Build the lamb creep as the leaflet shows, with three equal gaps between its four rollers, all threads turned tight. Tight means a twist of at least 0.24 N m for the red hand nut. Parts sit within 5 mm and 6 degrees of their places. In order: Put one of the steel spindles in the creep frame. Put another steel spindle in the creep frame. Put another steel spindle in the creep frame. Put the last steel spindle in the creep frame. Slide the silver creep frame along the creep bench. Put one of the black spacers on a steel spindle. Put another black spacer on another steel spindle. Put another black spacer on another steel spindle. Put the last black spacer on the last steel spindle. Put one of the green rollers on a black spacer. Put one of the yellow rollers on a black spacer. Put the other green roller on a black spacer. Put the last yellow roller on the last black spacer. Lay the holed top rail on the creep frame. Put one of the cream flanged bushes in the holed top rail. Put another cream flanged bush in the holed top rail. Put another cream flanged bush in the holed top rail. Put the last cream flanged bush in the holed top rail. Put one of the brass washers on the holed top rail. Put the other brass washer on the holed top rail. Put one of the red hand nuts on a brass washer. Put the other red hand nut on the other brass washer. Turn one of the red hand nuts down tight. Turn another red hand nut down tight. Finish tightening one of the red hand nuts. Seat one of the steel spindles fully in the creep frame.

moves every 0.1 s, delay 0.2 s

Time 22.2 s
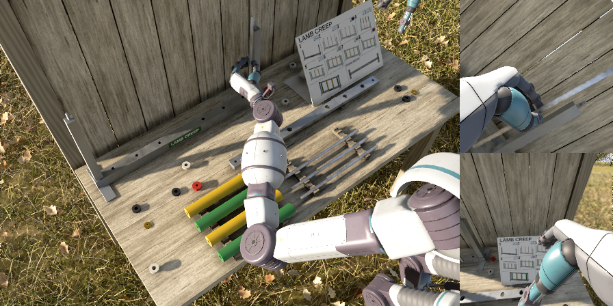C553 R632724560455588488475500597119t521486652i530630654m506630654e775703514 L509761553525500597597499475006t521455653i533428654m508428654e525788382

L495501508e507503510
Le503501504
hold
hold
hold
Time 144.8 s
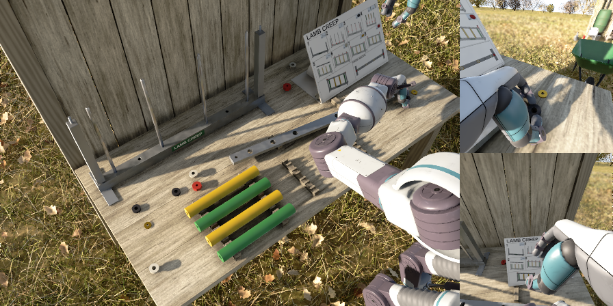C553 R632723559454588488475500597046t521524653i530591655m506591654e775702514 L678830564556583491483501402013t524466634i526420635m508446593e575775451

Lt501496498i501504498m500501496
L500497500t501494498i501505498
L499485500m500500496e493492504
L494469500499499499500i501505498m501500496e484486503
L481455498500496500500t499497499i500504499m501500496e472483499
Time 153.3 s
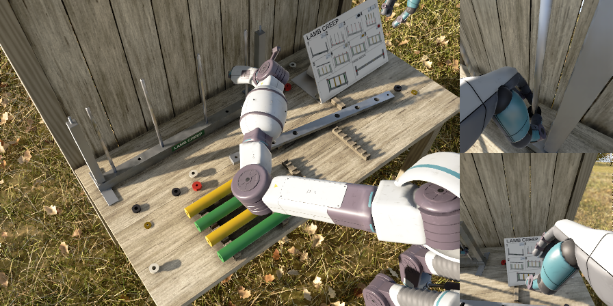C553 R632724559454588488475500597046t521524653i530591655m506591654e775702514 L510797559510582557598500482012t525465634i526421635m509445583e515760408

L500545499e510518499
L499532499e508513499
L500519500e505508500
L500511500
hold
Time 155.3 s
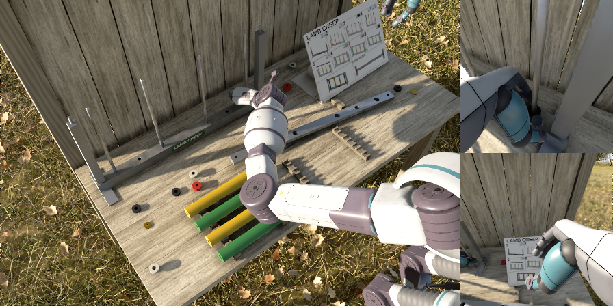C553 R632724559454588488475500597046t521524653i530591655m506591654e775702514 L510818559510582557598500482019t525470634i526417635m509445582e520768408

Li499498500m500500506
Lm500500504
hold
Lm500500501
L500499500m500500501
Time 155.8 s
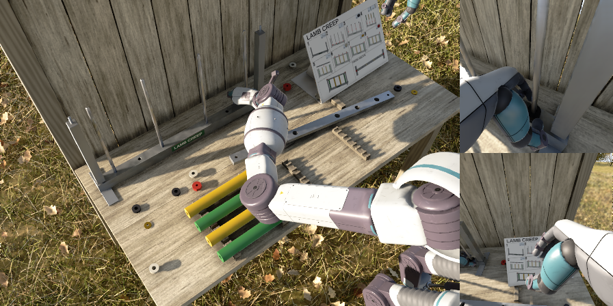C553 R632724559454588488475500597046t521524653i530591655m506591654e775702514 L510818559510582557598500482027t524475633i525410635m509446592e520768408

hold
L499496498
L498491493
L498484488
L497478484
L495475482e485489484
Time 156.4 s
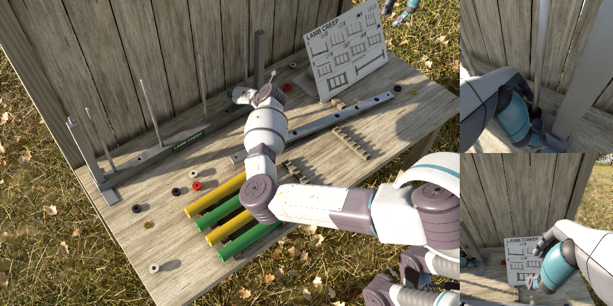C553 R632724559454588488475500597046t521524653i530591655m506591654e775702514 L510814557510581557598500482027t524475633i525410635m509446593e518767405

L493477480
L488484473499501500500
L477494461499503500500e481492459
L468501451500504499500e479491447
L464505447500504499500e480490442
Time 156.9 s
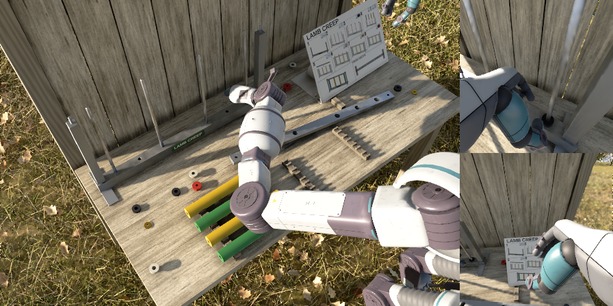C553 R632724559454588488475500597046t521524653i530591655m506591654e775702514 L504805543510582556598501481027t524475633i525410635m509446593e510763392

L464507448500504499500e483489444
L464507449500504500500e486487445
L464507449500504500500e489485445
L464506448500504500500e491483447
L465507448500504499500e493482449
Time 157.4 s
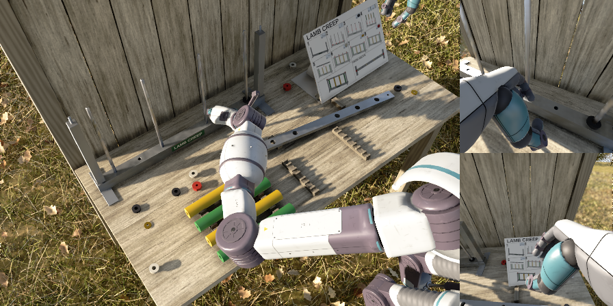C553 R632723559454588488475500597046t521524653i530591655m506591654e775702514 L486808516514582556597501474027t524475633i525410635m509446593e502757363

L464507448500504499500e495481451
L464507448500504500500e497480453
L465507448500504500500e498478456
L465506449500503499500e499476460
L464506449500503499500
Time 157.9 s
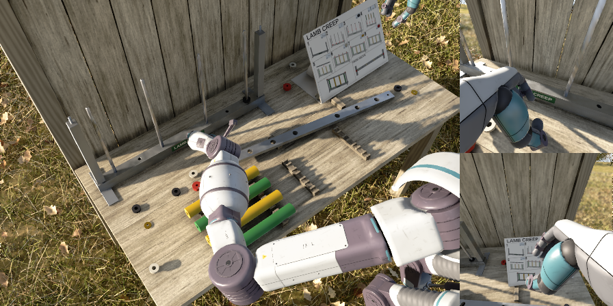C553 R632724559454588488475500597046t521524653i530591655m506591654e775702514 L468812489518582555595501467027t524475633i525410635m509446593e500747338

L464507448500504500500
L465507448500504500500
L464506448500504500500
L464506449500504500500
L468509454500503500500e501480484
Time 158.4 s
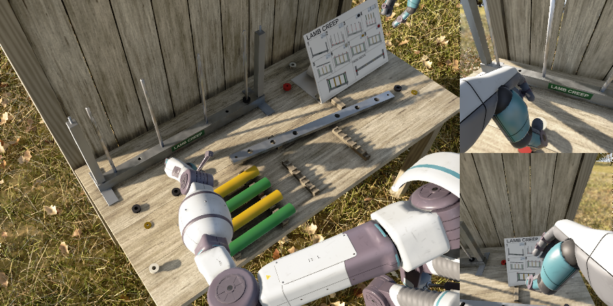C553 R632724559454588488475500597046t521524653i530591655m506591654e775702514 L452815465522581554593500462027t524475633i525410635m509446593e502736320

L476513467500503500500
L485514483
L496513498
L502510506
hold
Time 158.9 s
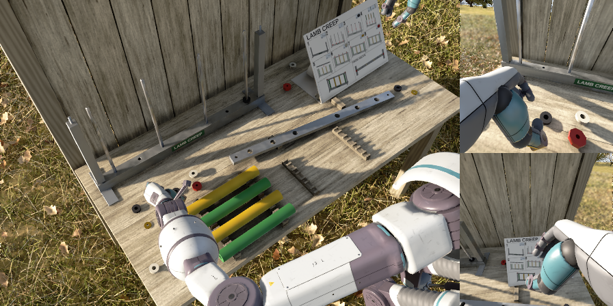C553 R632724559454588488475500597046t521524653i530591655m506591654e775702514 L440821448524581553591501458027t524475633i525410635m509446593e502731316

hold
hold
hold
L504505506
L507511513
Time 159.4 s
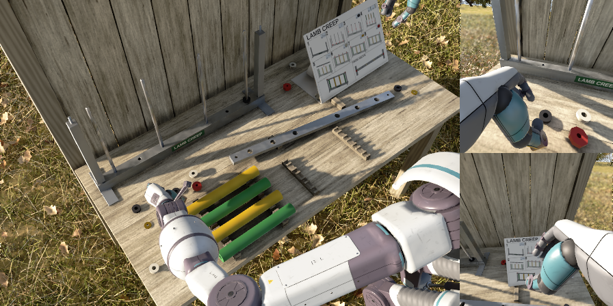C553 R632723559454588488475500597046t521524653i530591655m506591654e775701514 L440822449524581553591501458027t524475633i525410635m509446593e502732317

L509516516
L507517514
L505516509
L502512505500500500500
L500506501
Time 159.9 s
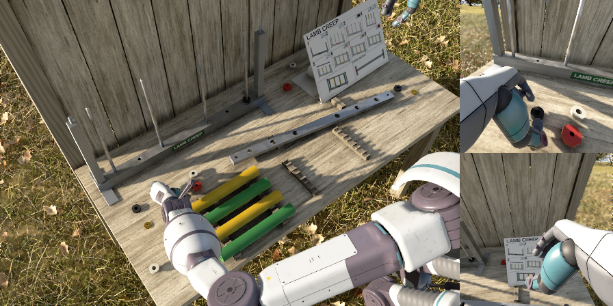C553 R632724559454588488475500597046t521524653i530591655m506591654e775702514 L444830456524581553591500458027t524475633i525410635m509446593e501738322

hold
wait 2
Lt500499500i500502500
Lt500495500i500505500
hold
Li501505500
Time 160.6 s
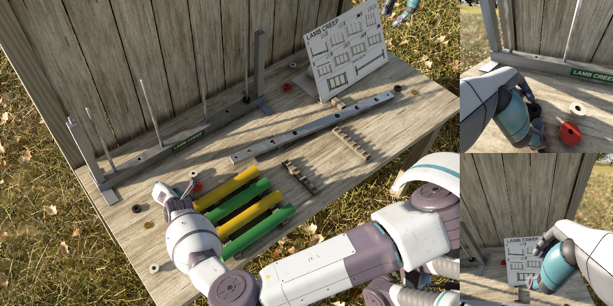C553 R632724559454588488475500597046t521524653i530591655m506591654e775701514 L444831456524581553591500458023t524472633i525413635m509446593e501739323

Lt500497500i501505500
Li501505500
Lt500498500i501505500
Lt500497500i500505500
Lt500496500i500505500
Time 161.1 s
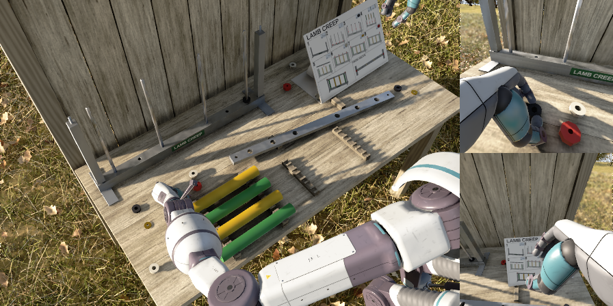C553 R632724559454588488475500597046t521524653i530591655m506591654e775702514 L444831456524581553591500458015t524468633i526420635m509446593e501739323

Lt500499500i500501499
Lt500498499i501502498m500500497
Lt500497499i501503498m500501496
L500498501t500499499i500502499
L500487501m500500496
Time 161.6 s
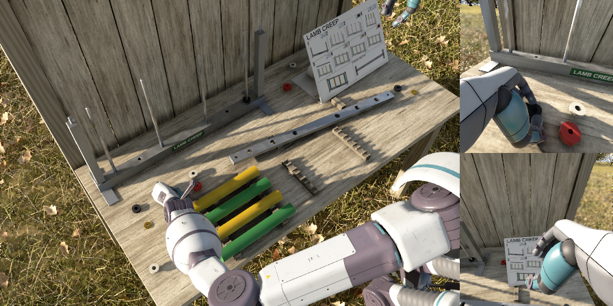C553 R632724559454588488475500597046t521524653i530591655m506591654e775702514 L444831456524581553591500458013t525467633i527421635m509446590e501739323

L499472502500499500500m500500496
L498454505500496500500m500500496e499483489
L498442509500492500500m500500497e499482490
L497436516500488500500m500499497e498486496
L496437521500485500500t500498499i501503499e497491503
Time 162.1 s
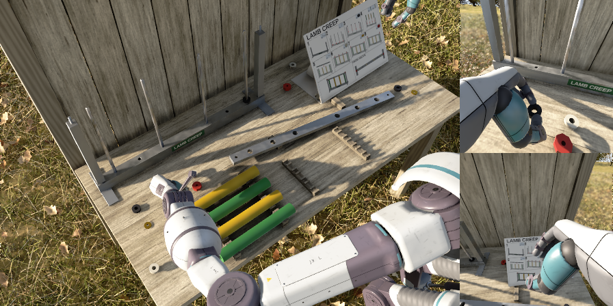C553 R632723559454588488475500597046t521524653i530591655m506591654e775702514 L443810459520581555594500465013t525467633i526421635m509446584e501733319

L495440525500483500500m500499497e495495511
L494439526500482500500t500497499i501504499m500499497e493496519
L494439526499482500500m500499497e492497524
L494439527499482500500t500497499i501506498e491497530
L494440527499482500500e490496537
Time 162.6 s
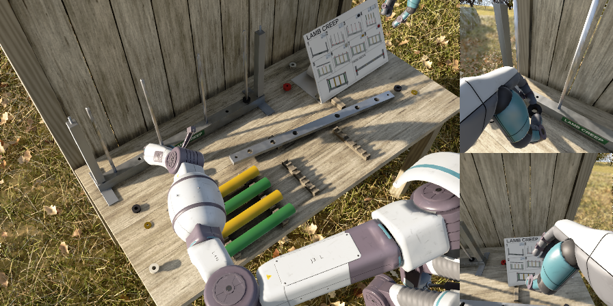C553 R632724559454588488475500597046t521524653i530591655m506591654e775702514 L440782470505581558600500492013t525466633i527421635m509444580e498730325

L495440528500481500500t500495498i501508497m500500499e490494543
L495439528500481500500e490492549
L495439528499482500500e491489554
L495440528499482500500e493487558
L495441528499482500500e496484559
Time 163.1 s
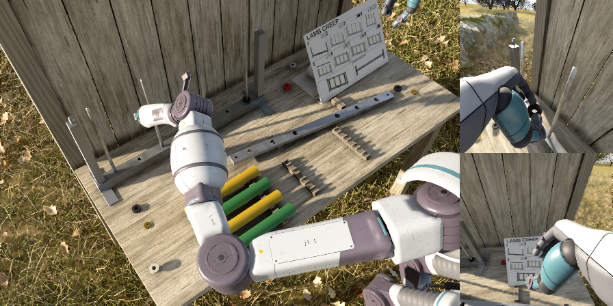C553 R632724559454588488475500597046t521524653i530591655m506591654e775702514 L436750483486581557597500525012t525465633i526421635m509444579e493726347

L496450524499484500500e498483555
L497462520499487500500e500484545
L498485513499491500500
L498502507
L498509502
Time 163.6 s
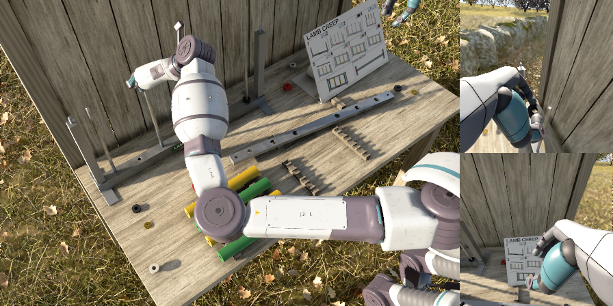C553 R632724559454588488475500597046t521524653i530591655m506591654e775702514 L433727493473582551588499548012t525465633i526421635m509444579e492719370

L499504500500499501500t499497498i500506498
Lt499499499i500504499m500500501
Lm500500502
L501500501m500501503
hold
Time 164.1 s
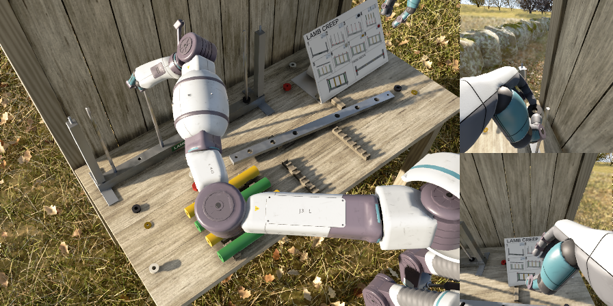C553 R632724559454588488475500597046t521524653i530591655m506591654e775702514 L433729494471582550587500550013t524466633i526421636m509444580e492720371

L500501501
hold
L500501501
hold
hold
hold
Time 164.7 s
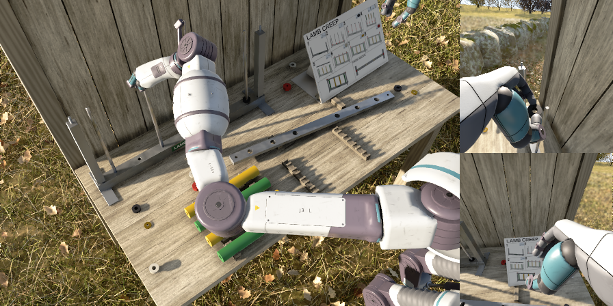C553 R632724559454588488475500597046t521524653i530591655m506591654e775702514 L433730494471582550587500550012t524466633i526421636m509445582e492720372

L499500500
L498500502
L497501504
L496501505
L496501504
L496500504
L496500504
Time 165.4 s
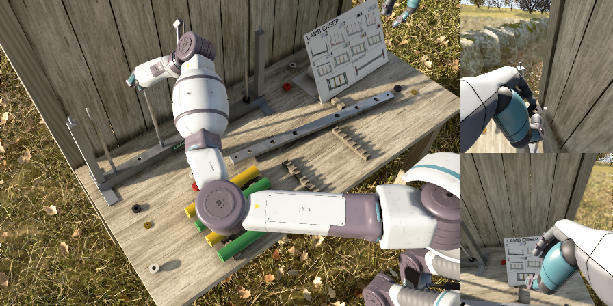C553 R632724559454588488475500597046t521524653i530591655m506591654e775702514 L431730496471582550587500550012t524466633i526421636m509445582e493720374

L497501504
L497501504
L497501504
L496501504
L496501504
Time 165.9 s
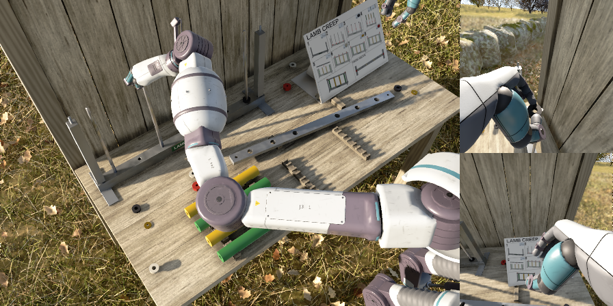C553 R632724559454588488475500597046t521524653i530591655m506591654e775702514 L430730498471582550587500550012t524466633i526421636m509445582e493720376

L496501504
L496500504
L496500504
L497500504
L497501503
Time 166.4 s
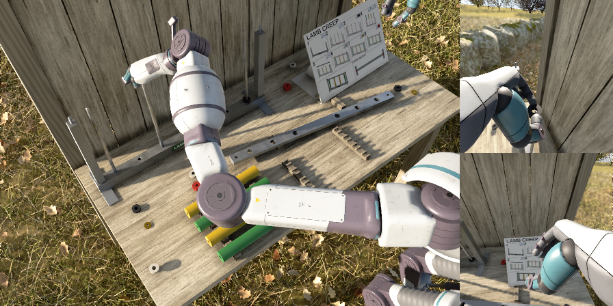C553 R632724559454588488475500597046t521524653i530591655m506591654e775702514 L427731500471582550587500550012t524466633i526421636m509445582e493720378

L498502501
L498503500
L498504500
L497504500
L497504500e500498498
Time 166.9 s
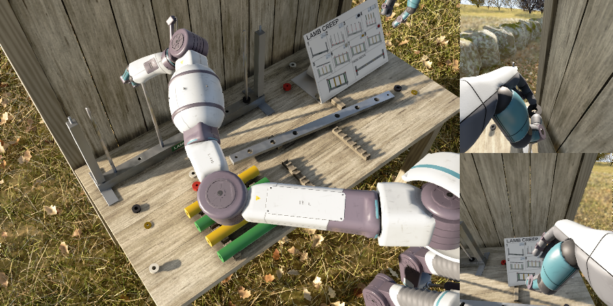C553 R632724559454588488475500597046t521524653i530591655m506591654e775702514 L426732501471582550587500550012t524466633i526421636m509445582e494721379

L498504500
L499504500
L500506500
L501506500
L501506500
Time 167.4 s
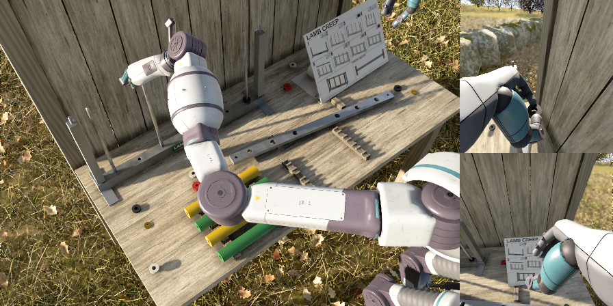C553 R632724559454588488475500597046t521524653i530591655m506591654e775701514 L425734501471582550587500550012t524466633i526421636m509445582e494721379

L501506500
L500504500
hold
hold
hold
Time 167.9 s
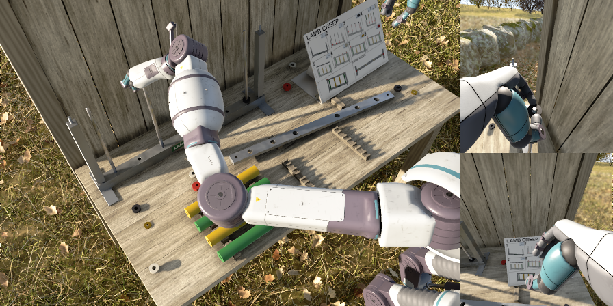C553 R632724559454588488475500597046t521524653i530591655m506591654e775701514 L425736501471581550587500550012t524466633i526421636m509445582e494722379

hold
hold
L500500499
hold
hold
hold
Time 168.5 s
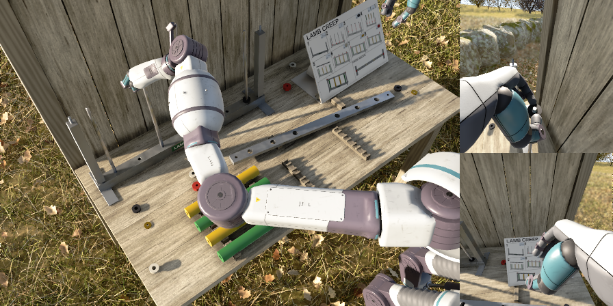C553 R632724559454588488475500597046t521524653i530591655m506591654e775701514 L425736501471581550587500550012t524466633i526421636m509445582e494722378

L500511500
L501524500
L501541500i501505498m500500501e501515494
L501550500e502518494
L502556500e503522494
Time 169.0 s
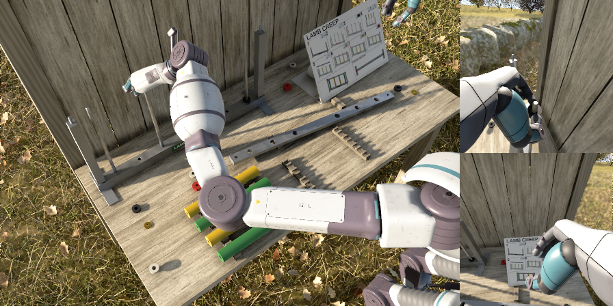C553 R632724559454588488475500597046t521524653i530591655m506591654e775702514 L426745501471582550587500550012t524466633i526421636m509445582e494725377

L502555500e504522496
L502556499e504522497
L502554500e505522498
L503556500e506523499
L503556500e507522501
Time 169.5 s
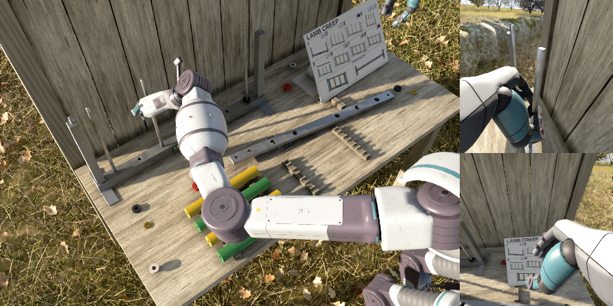C553 R632724559454588488475500597046t521524653i530591655m506591654e775702514 L427777501471582550587500550012t524466633i526421636m509445583e496737376

L502556500e507521502
L502555499e508522503
L502555499e508522504
L502553500e509521506
L502545500e508518506
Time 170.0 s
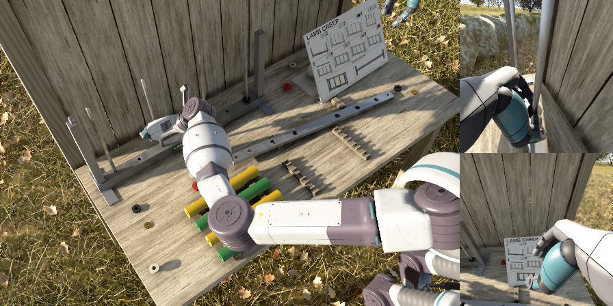C553 R632723559454588488475500597046t521524653i530591655m506591654e775702514 L427803501471582550587500550012t524466633i526421636m509445583e500748377

L502532500500500500500t500497499i501506498m500500499
L501518500m500499498
L501510499t500498499i501505498
L500503500
Lm500501501
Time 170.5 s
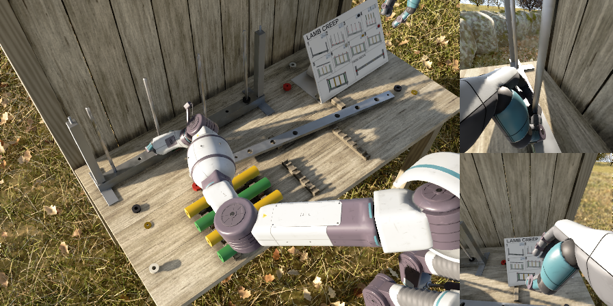C553 R632723559454588488475500597046t521524653i530591655m506591654e775702514 L428818501471582550587500550013t524466634i526421636m509444581e503755379

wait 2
Rt500499500i499502500m500499500
Rt500491502i498511502m500490496
Rt500478502i495525502m501474475
Rt500469499i493532498m502466452
Rt501471497i494526496m502476447
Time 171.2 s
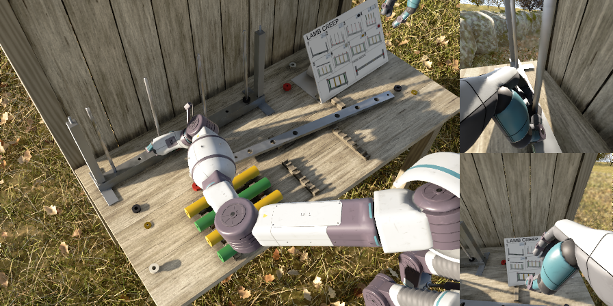C553 R632724559454588488475500597052t521519654i529598656m506585652e775702514 L428819501471582550587500550012t524466633i526421636m509445582e503755379

Rt500482497
Rm501497488
Rm500499496
hold
R501506504500498500500t500503501i499497501 Lt500499500i500502499
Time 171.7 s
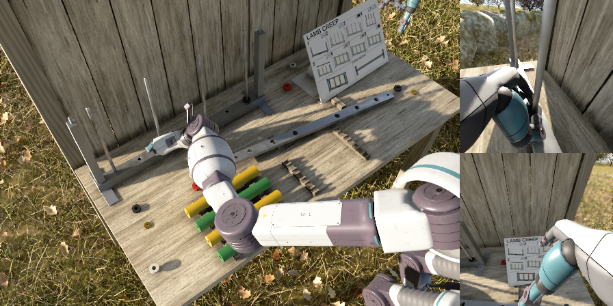C553 R632724559454588488475500597084t521487652i522628653m508554595e775702514 L428819501471582550587500550012t524466633i526421636m509445582e503755379

R503517512499493500500t500507501i499493501 Lt500500501i500501500
R506532523499487501500t500510501i499490501 L500500500t500501500i500499500
R508546533498481502500t500511500i500490500 L500500500
R510553538498478502500t500510500i500492499 L500500500t500501499i500499499
R511555537498477502500t500510500i500493499 Lt500502500i500499500
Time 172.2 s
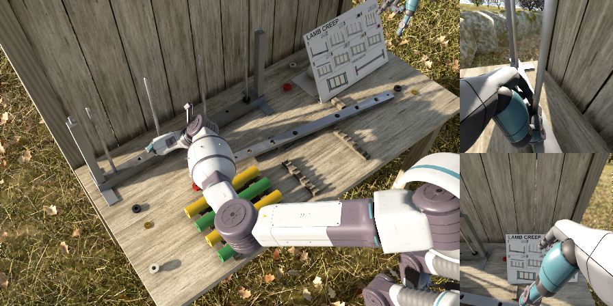C553 R634738568457587477455501589065t522499653i521615655m508554594e776704513 L428819501471582550587500550014t524467634i526420636m509445582e503755379

R512553534499478502500t500511500i500492500e489501512 L500498499t500506501i499495500
R513552531499478502500t500510498i500490496e484499516 L502492495t500508500i499490500m500500505
R515551529499478502500t501510493i501489491e479499519 L504486491t500506499i499492499m500500507
R518555526499478501500t502511485i502490486 L507482488t500501499m500500508
R519556523499477501500t502511482i503491484 L508477487m500500506
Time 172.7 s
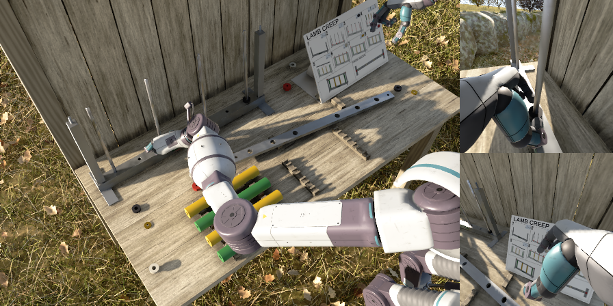C553 R640763583467586460426502567044t522513651i522601651m508554594e769705519 L429816499471582550587500550026t524475634i525411636m509446586e502753377

R522558519498475502500t501505490i501497492 L509474485500501500500
R526560515498475502500t500504494i501496495e462516525 L512473483500503500500m500500502e491485473
R530559510499475501500t500506497i499499503m500500499e462519523 L520465479499508499500e490480461
R532557505499475501500t500500498i500500498e462522520 L528455474498513499500e490474451
R534557500499475501500t500500501i500500499e460527518 L533449470498516499500e491470446
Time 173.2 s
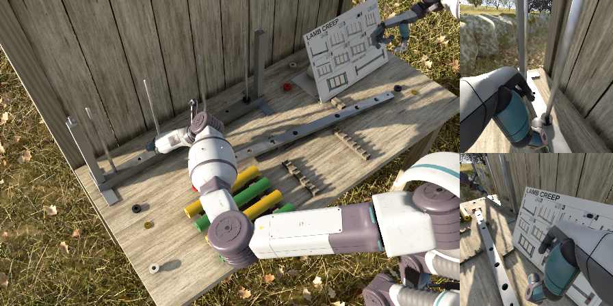C553 R655796592487583446403501525026t524526634i524592638m508554593e752712531 L437799489475582552590501544025t524473633i525410635m509446592e498747363

R534556498499476501500t501507501i502490496m500500498e459531516 L535449470498517499500e494469446
R528549494499480500500t500499499i500500499m500501500e470531509 L535450471497518499500e498469448
R519539489499486499500t500502498i500498499e485528502 L535449472497518499500e500468450
R511527485500492499500t500497499i499504500m500500501e500520497 L535448471498518499500
R506516486500497499500e507511495 L536449470498518499500
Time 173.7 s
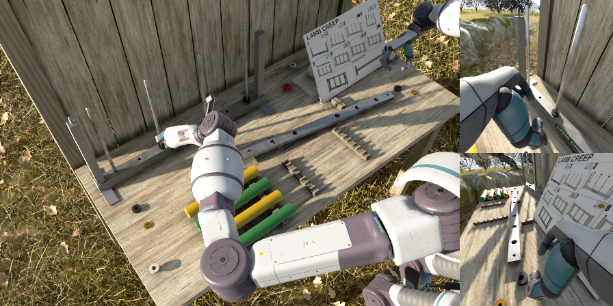C553 R670821589504582443400500492024t524527633i525589635m508555592e736727537 L456774474490584553599502515025t524473633i525410635m509446592e496732336

R502505491 L536448470498518499500
R500502497t500499500 L535449471497518499500
L534449472497518499500
L535450473497518498500
L536449472498519498500
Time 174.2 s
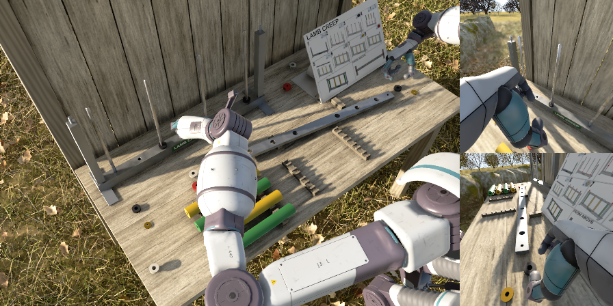C553 R671824586505582443400500491026t524526633i525590635m508554593e738730536 L474751460504586551599503488025t524473633i525410635m509446592e501717314

L535449472498518499500
L530455475498516499500
L524464481498513499500
L517475488499509499500
L511484492499506499500
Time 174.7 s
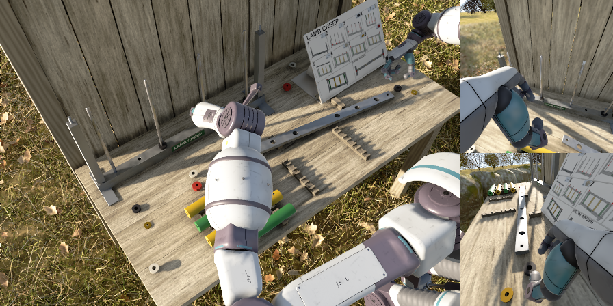C553 R671824586505582443400500491026t524526633i525590635m508554593e738730536 L491728447518588544592501461025t524473633i525410635m509446592e507708299

R500500500 L505492496499504499500
hold
L500499500
hold
hold
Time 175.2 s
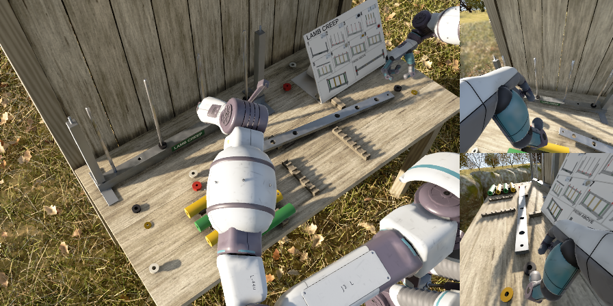C553 R671824586505582443400500491026t524526633i525590635m508554593e738730536 L494723445521588542590500455025t524473633i525410635m509446592e508707298

hold
R499500499
R499500497
R499500498
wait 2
R500505495
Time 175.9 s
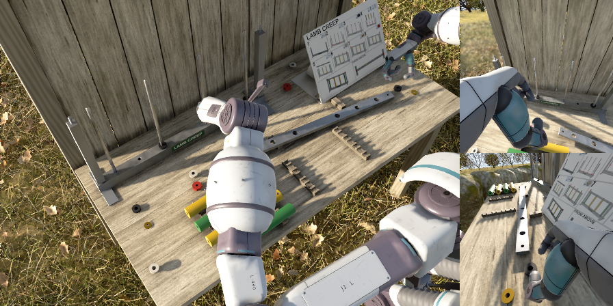C553 R670824585505582443400500491026t524526633i525590635m508554593e738730535 L494723445521588542590500455025t524473633i525410635m509446592e508707298

R501510490
R502514487
R501514487
R501512490
R501509494
